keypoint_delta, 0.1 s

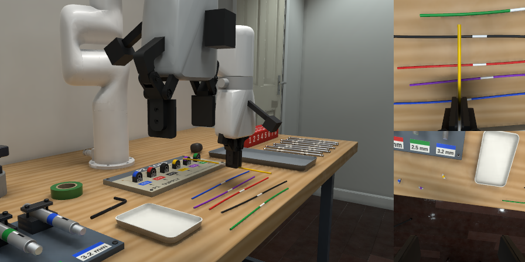R -14 46 383, 0 100 0, 45 0 89, 89. L 83 167 726, 0 100 0, -65 0 -76, 3. Camera 1033, 0 15 99, 100 0 0

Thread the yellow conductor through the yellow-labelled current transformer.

R500500500 L503510499501500495503500505
